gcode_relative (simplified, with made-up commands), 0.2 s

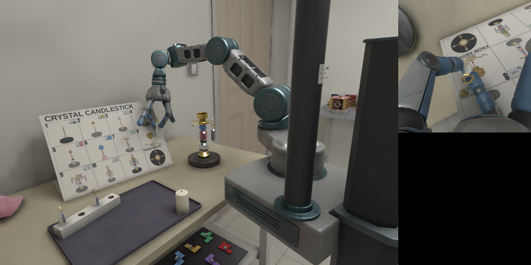R 593 190 188, -10 17 -98, 85 53 0, 13, tips 0 -15 157, 116 0 145, 0 16 157, -119 0 143. Base. Camera -323 558 421, 82 -51 -28, -54 -84 -4

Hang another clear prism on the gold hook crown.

G91 G1 X11.3 Y-47.1 Z1.7 A-0.1 B0.2 C4.4 S0.0
